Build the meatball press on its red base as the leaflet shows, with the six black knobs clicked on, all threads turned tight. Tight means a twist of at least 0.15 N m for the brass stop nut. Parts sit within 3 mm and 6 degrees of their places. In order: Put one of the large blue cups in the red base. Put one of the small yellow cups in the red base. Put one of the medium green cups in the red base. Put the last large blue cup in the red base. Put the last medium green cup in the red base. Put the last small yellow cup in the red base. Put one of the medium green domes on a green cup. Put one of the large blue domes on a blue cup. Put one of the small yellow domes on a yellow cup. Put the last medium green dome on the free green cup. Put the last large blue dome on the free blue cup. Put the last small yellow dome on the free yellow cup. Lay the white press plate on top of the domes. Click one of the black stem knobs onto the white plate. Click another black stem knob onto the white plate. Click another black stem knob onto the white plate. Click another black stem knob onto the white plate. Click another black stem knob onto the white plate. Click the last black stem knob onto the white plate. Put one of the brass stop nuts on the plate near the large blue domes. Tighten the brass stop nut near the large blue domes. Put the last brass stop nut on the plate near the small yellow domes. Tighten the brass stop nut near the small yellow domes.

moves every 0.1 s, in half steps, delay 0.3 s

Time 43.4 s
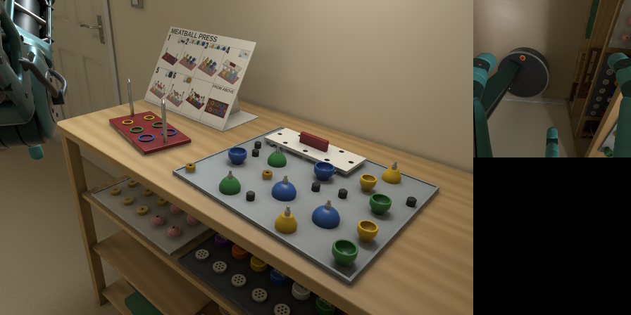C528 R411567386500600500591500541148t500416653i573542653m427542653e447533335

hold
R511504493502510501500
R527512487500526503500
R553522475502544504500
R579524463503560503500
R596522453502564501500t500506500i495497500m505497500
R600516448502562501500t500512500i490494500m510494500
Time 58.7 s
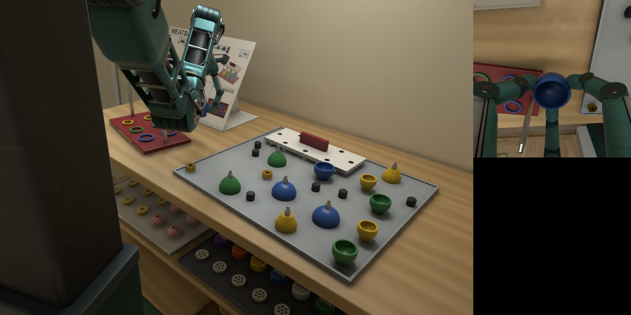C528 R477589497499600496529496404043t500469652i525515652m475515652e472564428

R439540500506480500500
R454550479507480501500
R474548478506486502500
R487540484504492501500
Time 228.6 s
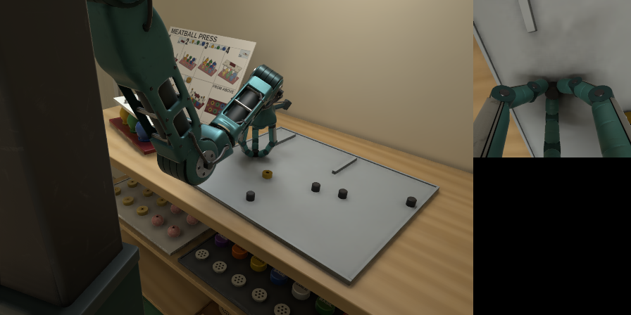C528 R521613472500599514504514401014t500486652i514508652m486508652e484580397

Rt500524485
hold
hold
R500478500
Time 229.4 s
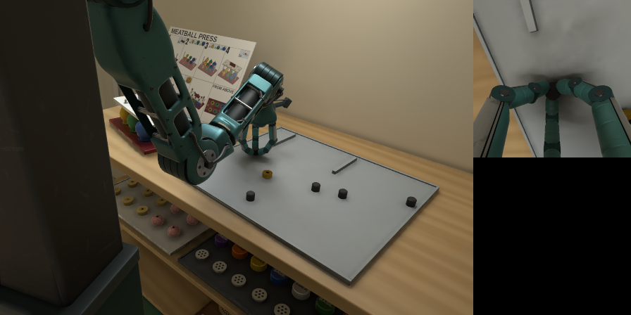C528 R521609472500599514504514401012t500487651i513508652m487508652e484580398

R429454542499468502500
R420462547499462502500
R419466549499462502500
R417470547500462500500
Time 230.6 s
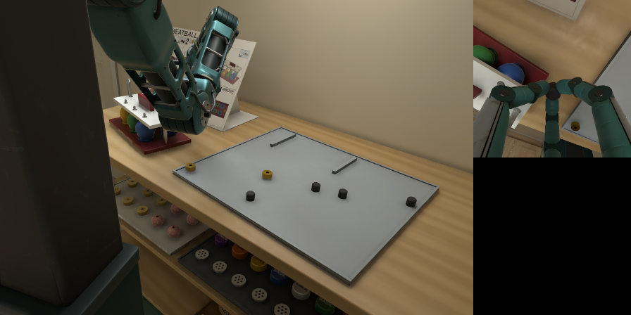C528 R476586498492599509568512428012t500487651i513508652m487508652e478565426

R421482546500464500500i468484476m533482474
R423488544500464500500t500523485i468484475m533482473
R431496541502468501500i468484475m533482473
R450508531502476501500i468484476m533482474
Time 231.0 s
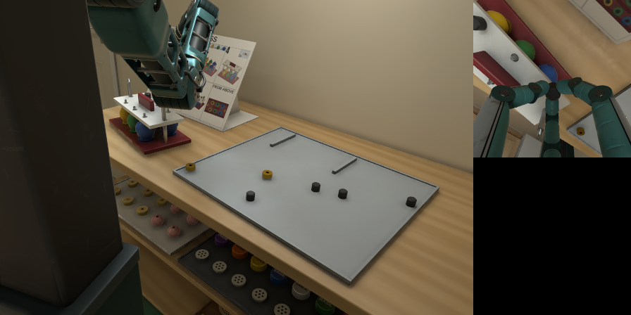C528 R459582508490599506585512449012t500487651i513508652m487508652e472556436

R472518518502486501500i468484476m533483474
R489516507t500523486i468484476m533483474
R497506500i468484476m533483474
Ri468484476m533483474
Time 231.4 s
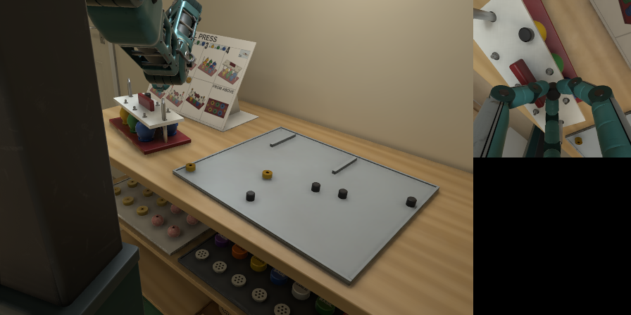C528 R447584514489599504593512465012t500487651i513508652m487508652e467547443

R500500500500500500500i468484476m533483474
Ri468484476m533483474
Ri468484476m533483474
Ri468484476m533483474
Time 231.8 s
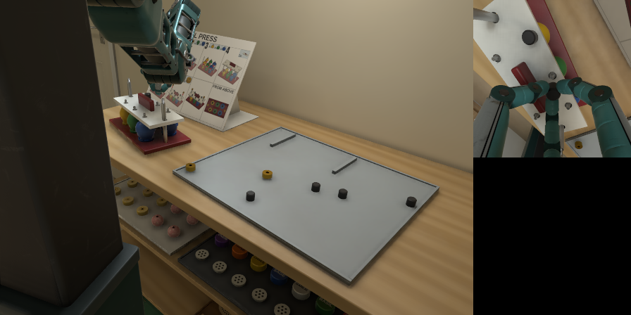C528 R447585514488599504593513466012t500487651i513508652m487508652e467548443

R497508500i468484475m533483473
R493520502500500497500i468484475m533483473
R492526503i468484475m533483473
R492524503500500497500i468484475m533483473
R496520502i468484475m533483473
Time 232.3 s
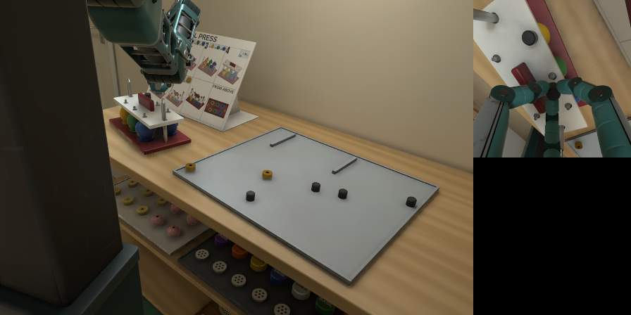C528 R447586515488599504593512466012t500487651i513508652m487508652e467548442

R497514500i468484475m533483473
R500512500i468485475m533483473
R500510500i468485475m533483473
R500512500i468485475m533483473
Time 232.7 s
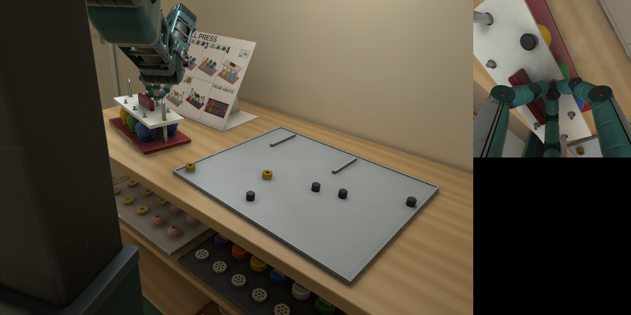C528 R445591515490599504593511466012t500487651i513508652m487508652e466548442

R500510500i468485476m533483474
R500508500i468485476m533483474
Ri468485475m533483473
Ri468485475m533483473
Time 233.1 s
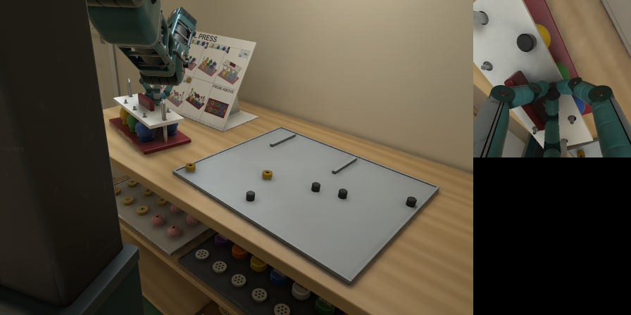C528 R445593515490599504593511466012t500487651i513508652m487508652e466549442

Ri468485475m533483473
Ri468485475m533483473
R500504500i468485475m533483473
R500508500i468485475m533483473
R500512500i468485475m533483473
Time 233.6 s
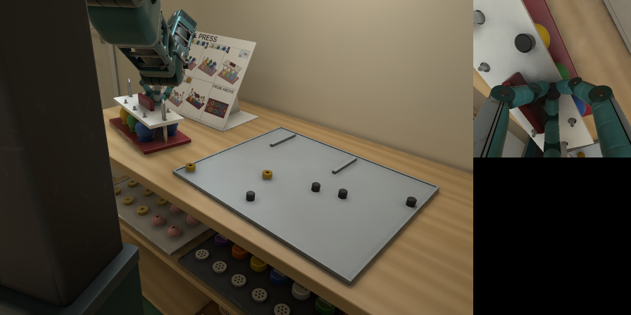C528 R445594515490599504593511466012t500487651i513508651m487508652e466549442

R500516500i468485476m533483473
R500520500i468485476m533483473
R501524498498500499500i468486476m533483473
Ri468486476m533484474
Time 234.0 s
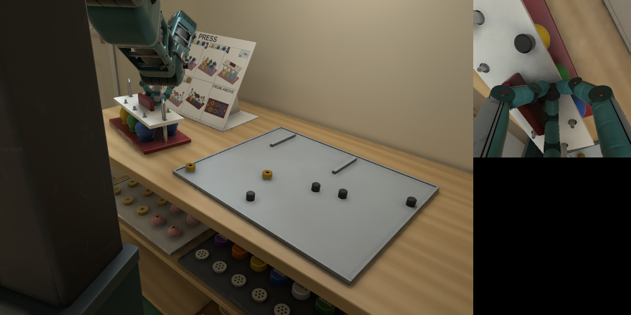C528 R445594515490599505593511466012t500487651i513507651m487508652e466549442

Ri468486476m533484474
R500512500i468486477m533484475
R500502500i468486477m533484475
R500496500i468486476m533484474
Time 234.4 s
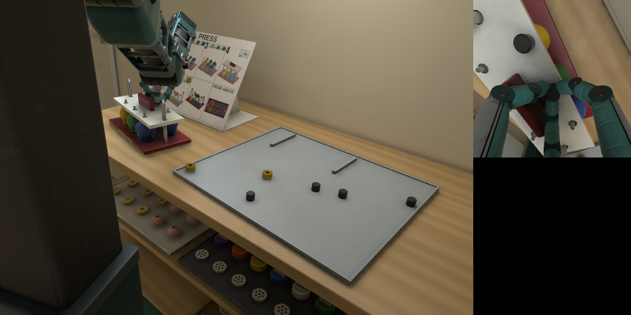C528 R445595515490599505593511466012t500487651i513507651m487508651e466549442

R500490500i468486477m533484474
R501488498i468486477m533484474
Ri468486476m533484474
Ri468486476m533484474
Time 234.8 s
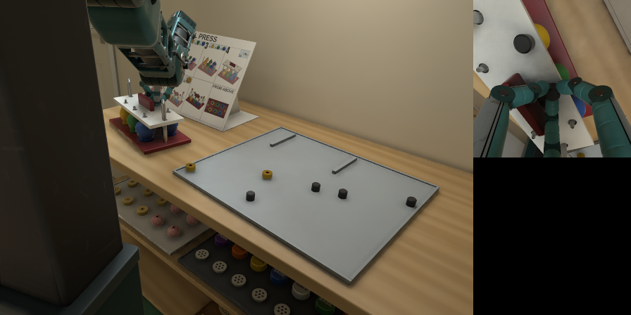C528 R445594515491599504593510466012t500487651i513507651m487508651e466549442

Ri468486476m533484474
R500498500i468486476m533484474
R500504500i468486476m533484474
R500510500t500518490i475489484m526487482
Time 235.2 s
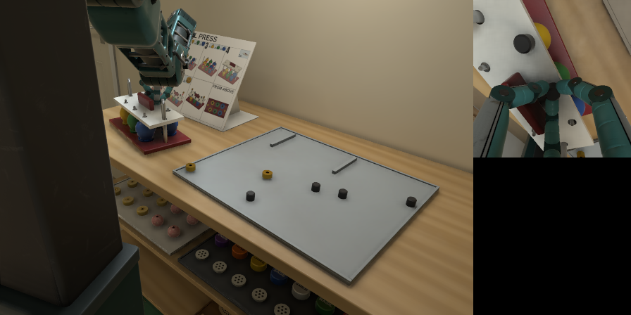C528 R446593515491599504593510466012t500487651i513507651m487508651e466549442

Rt500506497i491496495m510495495
Rt500499500i501500500m500500501
Rt500499500m499500500
Rt500499500i501500500m499501500
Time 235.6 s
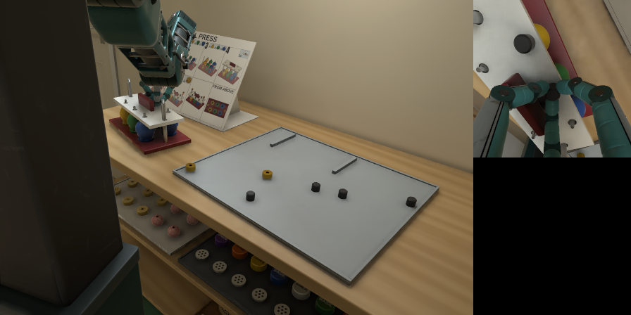C528 R445594515491599504593510466013t500486652i513508651m486508652e466549442

Rt500498499i501501499m498501499
Rt500497499i502501499m498501499
Ri502501500m498501500
R500496500t500499500m498501500
R500470500m498501500
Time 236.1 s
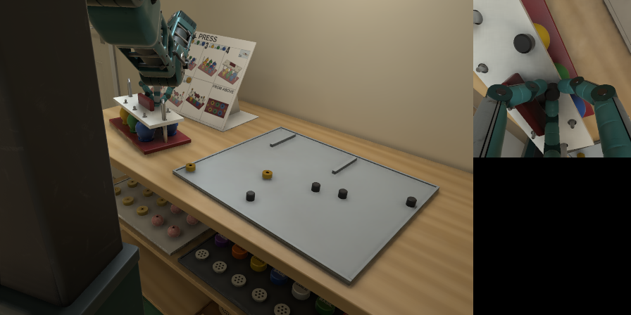C528 R445595515491599504593510466019t500482651i516509651m484509651e466549442

R501444498t500499500m499501500
R513436490500504500500t500498501i501501501m499500501
R528446477498512499500t500497501i502501501m499501501
R551462456498522499500t500497501i502501501
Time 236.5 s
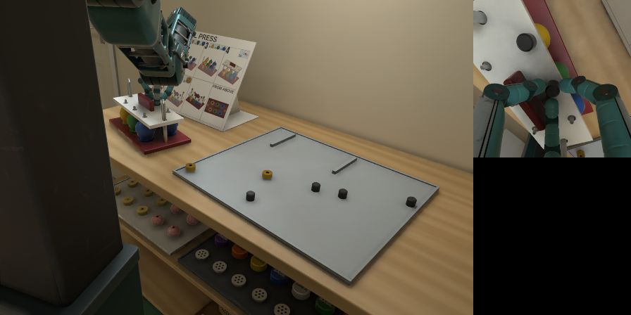C528 R446589515490599504593510466023t500481651i517510651m482510651e466548442

R569478438497530497500i502501500m499501500
R577490426497534497500
R576500420496536499500
R573508415496538499500
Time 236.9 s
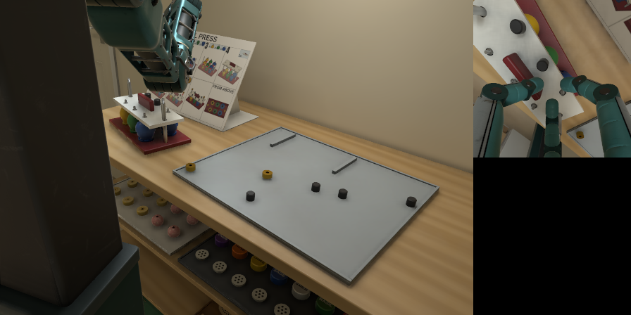C528 R455580507492600505587509452027t500478652i519511652m481511652e470555437

R569512414497540497500
R564518413497540497500
R560522412497538497500
R558526410496538499500
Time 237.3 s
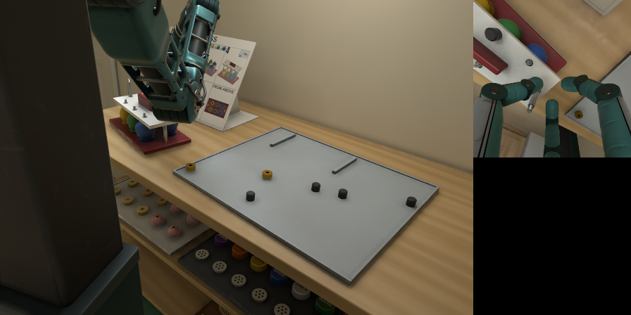C528 R471581489494600506571508430028t500478652i519511652m480511652e475567424

R558528410496538499500
R558528410497538497500
R556526411497538497500
R557526409496538499500
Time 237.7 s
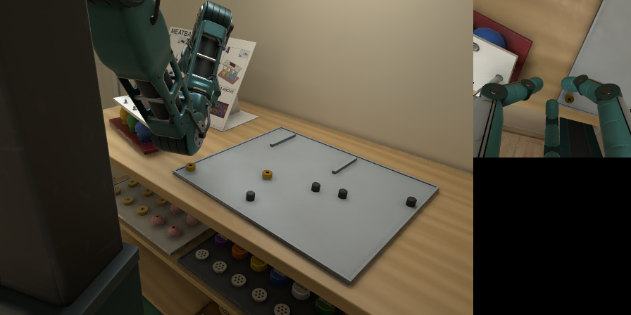C528 R483586471496600506549507413028t500478652i520511652m480511652e478576409

R557526409496538499500
R557526412496538499500
R558528410494538498500
R558528410494538498500
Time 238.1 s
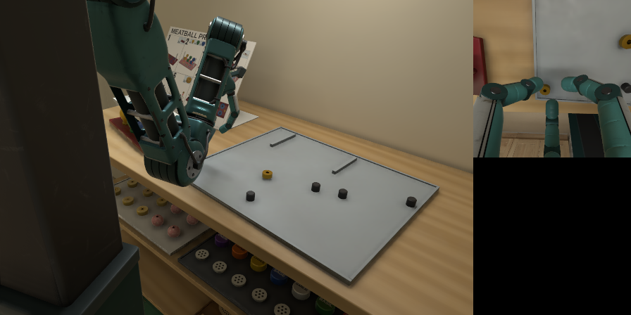C528 R495591452498600505523505403028t500478652i520511652m480511652e477583393

R557528409496538499500
R556530411496538499500
R552534418496536499500
R539536439496526499500
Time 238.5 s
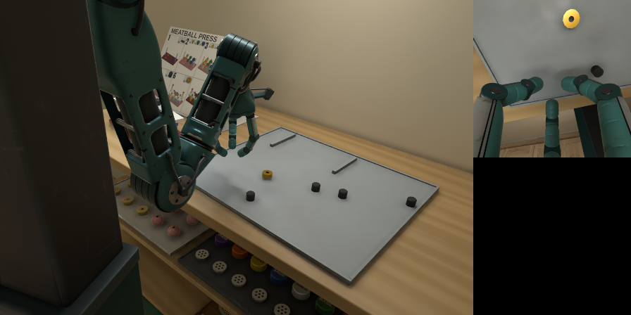C528 R507597432500600502495502400028t500478652i520511652m480511652e473586380

R523534464497514500500
R512522486498506499500
hold
hold
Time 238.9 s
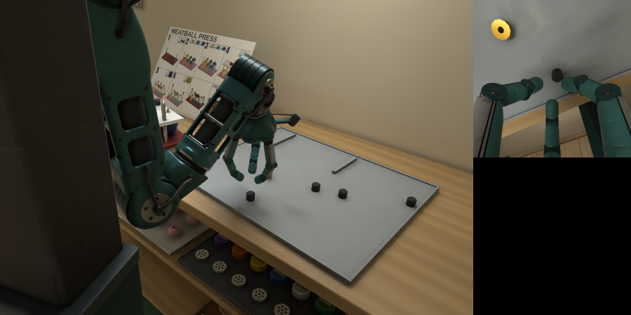C528 R515604419499600501476500403028t500478652i520511652m480511652e468587373

hold
R497518500
R496536499
R496542499
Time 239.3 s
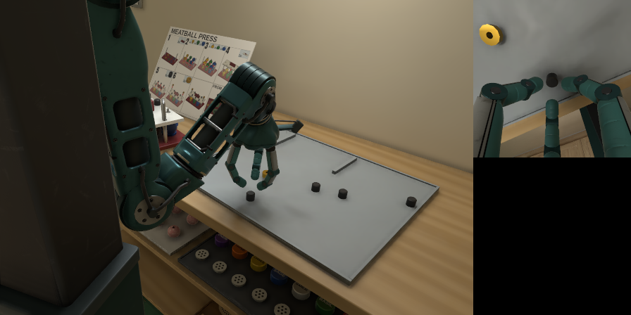C528 R516605419500600500475500403028t500478652i520511652m480511652e467587373

R497534500
R497520500
R500506500
hold
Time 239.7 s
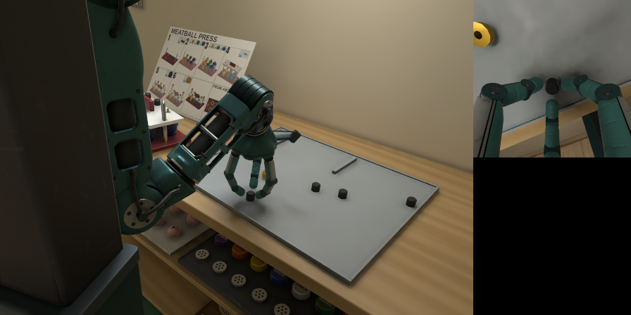C528 R515612419500600500475500403028t500478652i520511652m480511652e463587370

Rt500502500i498499500m502499500
R500500500t500505500i497498500m504498500
Ri497498500
Rt500505500i496498500m504498500
Rt500505500i496498500m504498500
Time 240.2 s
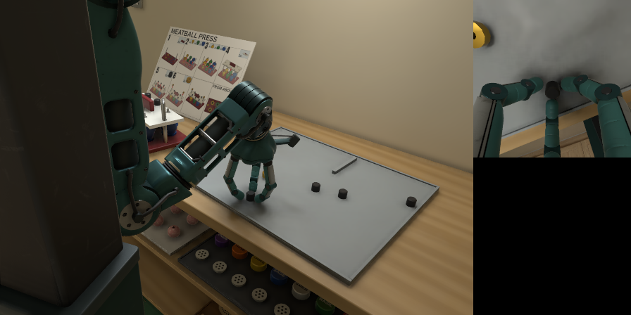C528 R515613419500600500475500403026t500479652i519511652m481511652e462587370

Rt500505500i496498500m504498500
Rt500501500i499500500m501499500
Rt500510494i487492492m513492492
Rt500520488i475486483m525486483
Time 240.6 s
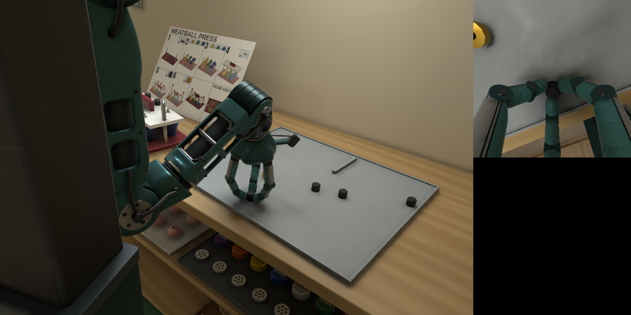C528 R515613419500600500475500403017t500485653i515509653m485509653e462587370

Rt500526483i468482475m532482475
hold
Rt500524485i470483476
hold
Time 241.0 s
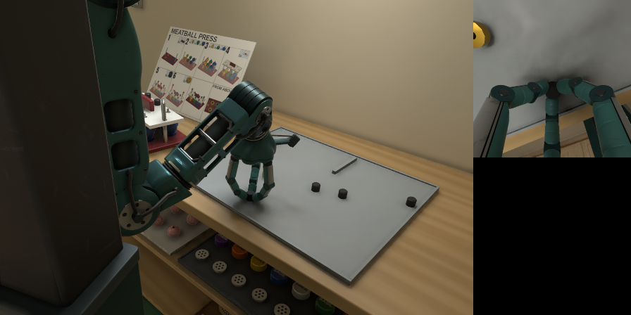C528 R515613419500600500475500403013t500487651i513508651m487508652e462587370

hold
R500478500
R499458502
R491446513500496500500
R482444530500492500500
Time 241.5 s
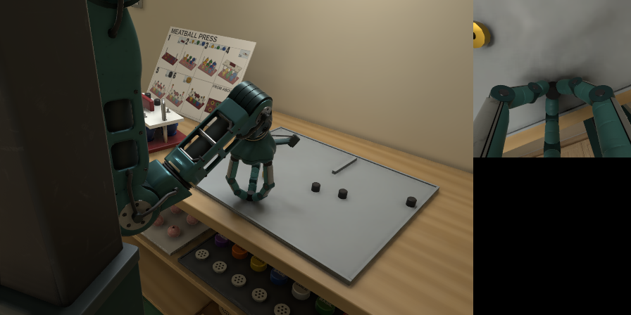C528 R515613419500600500475500403012t500487651i513508651m487508651e463587370

R469448552500486500500
R456456573500482500500
R447462583500478500500
R447466586502478501500
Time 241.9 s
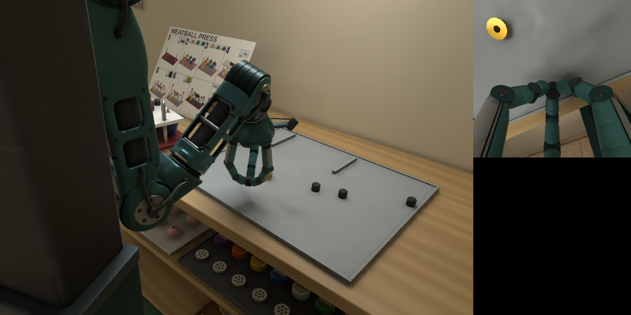C528 R513602423501600500479501402012t500487651i513508651m487508651e470586376

R447468586502478501500
R446470585502478501500
R444470587502476501500
R446472588500476503500
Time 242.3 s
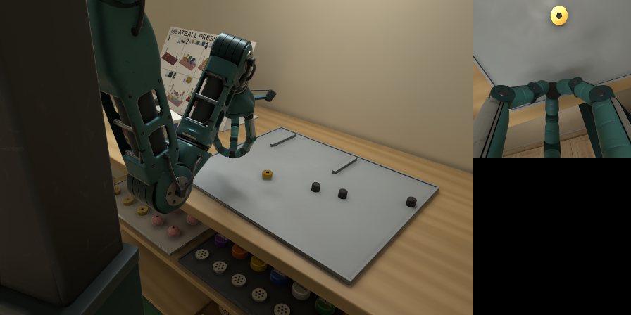C528 R502594440501600501494501400012t500487651i513508651m487508651e475584388

R446472588500476503500
R444472587502476501500
R441472587502476501500
R443472585502476501500
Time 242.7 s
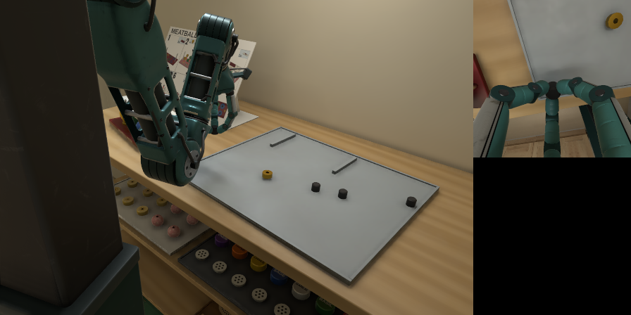C528 R490588458500600500512500401012t500487651i513508651m487508651e476579403

R443472585502476501500
R443474585500476500500
R440480585500474500500
R437486580502474501500
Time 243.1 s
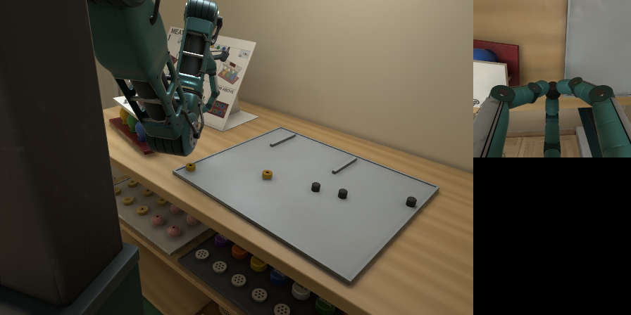C528 R478582477500600500529500404012t500487651i513508651m487508651e473572418

R434502570502474501500
R438518557503476500500
R453530536503484500500
R474534518503492500500
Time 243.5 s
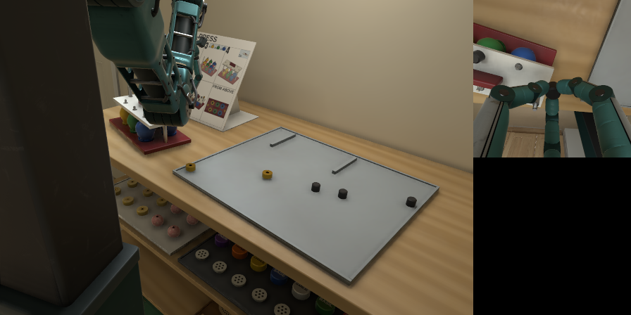C528 R465578494500600499546499411012t500487651i513508651m487508651e468563430

R492524503
R500508500502498501500
hold
hold
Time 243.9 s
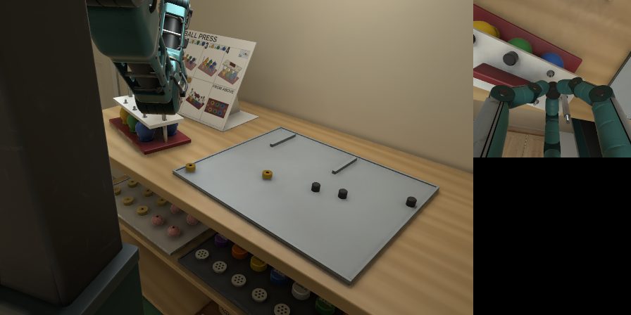C528 R456584501500600500555499417012t500487651i513508651m487508651e465562431

R500512500
R497522500
R497526500498500499500
R499524502
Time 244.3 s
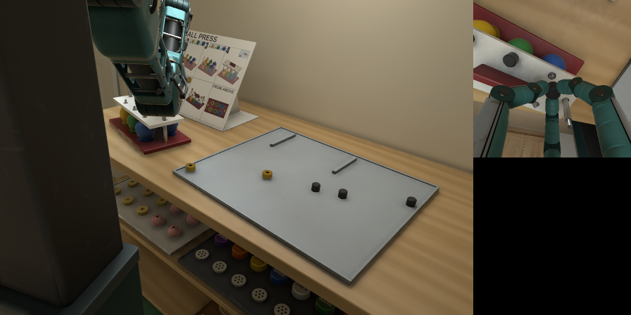C528 R456584501500600500556500417012t500487651i513508651m487508651e465562431

R500520500
R500516500
R500512500
R500510500
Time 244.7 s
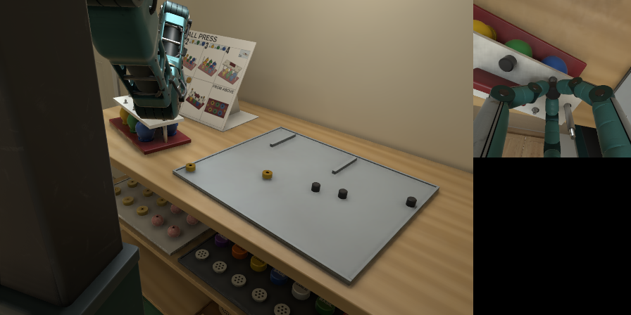C528 R456590501500600499556499417012t500487651i513508651m487508651e465564429

R500510500
R500510500
hold
R500502500
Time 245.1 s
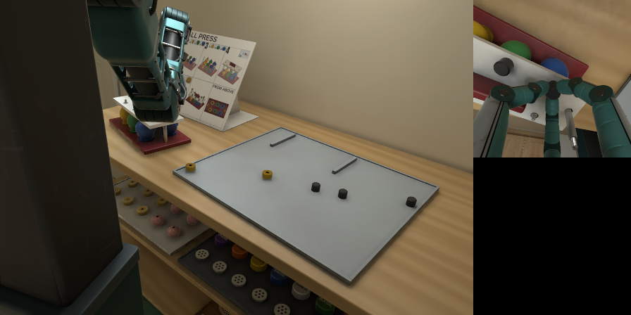C528 R456592501500600500556499417012t500487651i513508651m487508651e465565428

hold
hold
R500506500
R500510500
R500512500
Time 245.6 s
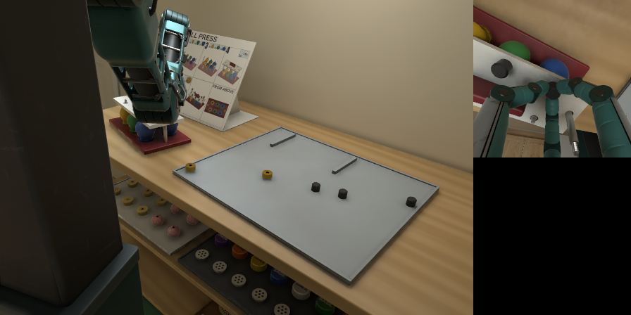C528 R456593501500600500556499417012t500487651i513508651m487508651e465565428

R500518500
R500522500
R500526500
Ri470484478m531483476
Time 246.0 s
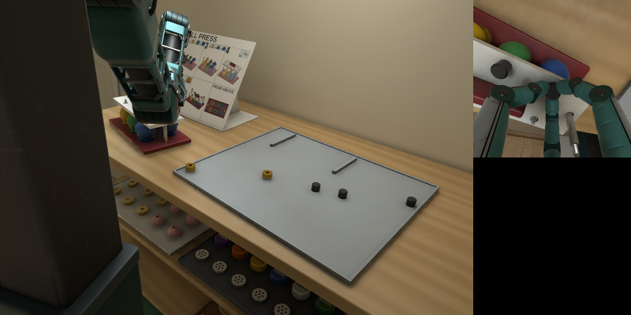C528 R456594501500600501556500417012t500487651i513508651m487508651e465565428

R500522500
R500514500
R500504500
R500498500
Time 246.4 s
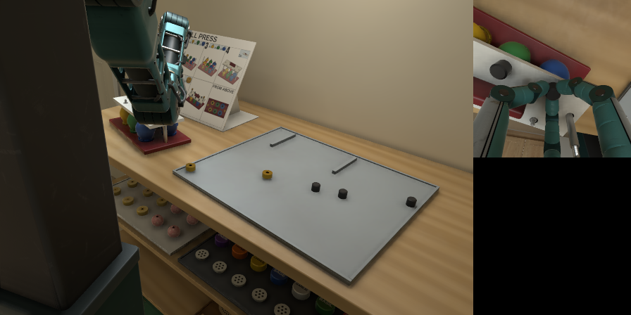C528 R456594501500600501556501417012t500487651i513508651m487508651e465565427

R500492500
R500490500
Ri470483476
hold
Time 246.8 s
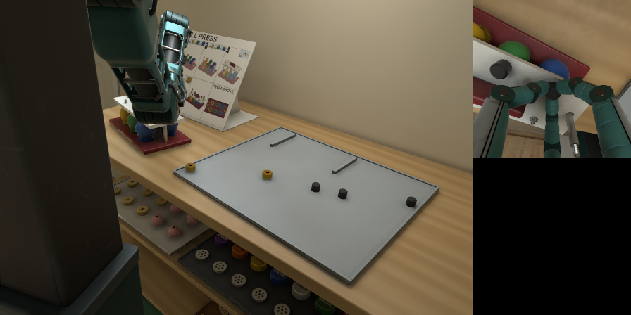C528 R456594501500600499556499417012t500487651i513508651m487508651e464565428

hold
R500504500
R500510500t500519490i476486484m524486484
Rt500507497i491495496m509495496
R501504498t500499500i501500500m499500500
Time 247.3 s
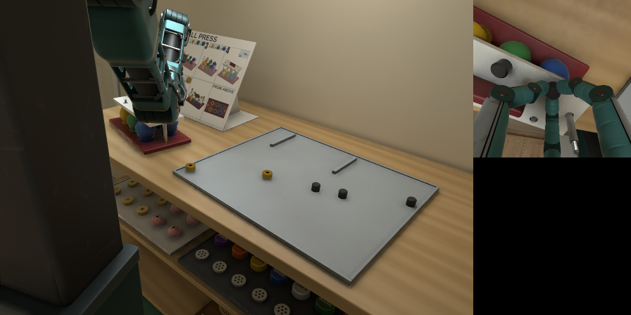C528 R456593501500600500556499417012t500487651i513508651m487508651e465565428

hold
Rt500499499i501501499m499501499
Rt500498500i502501500m499501500
Rt500497500i502501500m498501500
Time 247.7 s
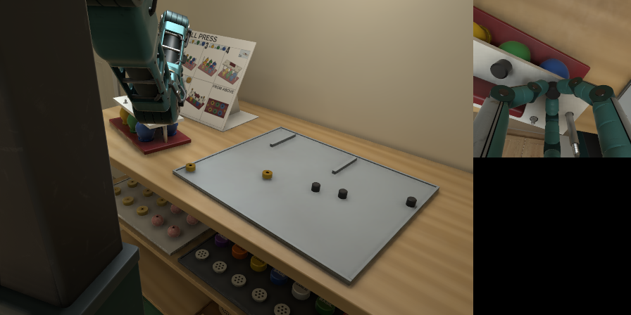C528 R456594501500600500556500417016t500485652i515508652m485509652e465565428

Ri502501500
R500494500i501500500
R500470500t500498500
R503442500500502500500i501501501m499501501
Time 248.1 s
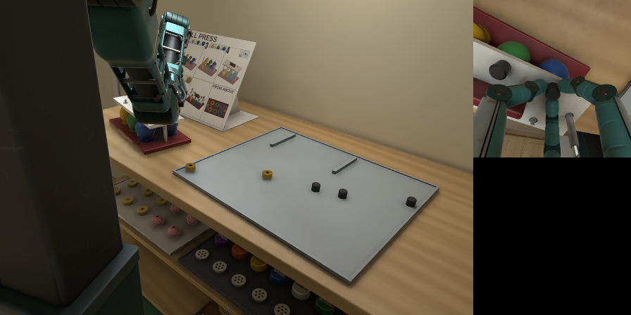C528 R456595501500600500556499417021t500482652i516509651m483510652e465565427

R515432497500506500500t500498501
R536438492499512502500t500497501i502501501m498501501
R562456480497520500500m498501500
R584474467497528500500i502501500
